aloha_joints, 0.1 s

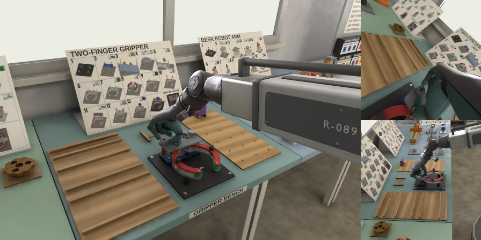R joints -2 78 78 21 -46 -37, 683 89 64, 0 -1 -100, 87 49 -1, 11, tips 17 26 104, 18 69 105, 6 36 86, -8 31 78, -18 32 70. Torso joints 637. Base. Camera 83 401 510, 75 -45 -48, -49 -87 5
[-0.042, 1.362, 0.078, 0.374, -0.812, -0.653, 0.12, 0.017, 0.026, 0.104, 0.018, 0.069, 0.105, 0.006, 0.036, 0.086, -0.008, 0.031, 0.078, -0.018, 0.032, 0.070, 0.637, 0.000, 0.000, 0.000]

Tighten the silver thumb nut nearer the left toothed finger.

[0.020, 1.375, 0.118, 0.610, -1.072, -1.201, 0.12, 0.017, 0.026, 0.104, 0.017, 0.069, 0.105, 0.006, 0.036, 0.086, -0.009, 0.032, 0.077, -0.018, 0.033, 0.071, 0.637, 0.000, 0.000, 0.000]
